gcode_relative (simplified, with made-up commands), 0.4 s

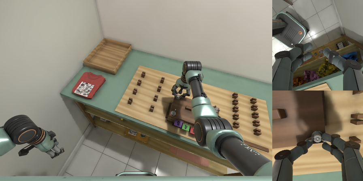R 593 -268 941, 1 0 -100, 46 89 0, 19, tips 0 -19 146, 12 17 146, -12 17 146. L 273 363 988, 0 0 -100, 79 61 0, 23, tips 0 21 146, 12 -19 147, -12 -20 147. Base. Head 0 54. Camera 126 1 1641, 58 0 -81, 0 -100 0

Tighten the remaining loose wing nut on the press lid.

T1 G91 G1 X-1.0 Y-1.7 Z0.1 A0.4 B0.2 C-11.3 S18.6
T1 M100 (index) 0.0 0.0 1.0
T2 G91 G1 X0.0 Y0.0 Z0.0 A0.0 B0.0 C0.0 S23.2
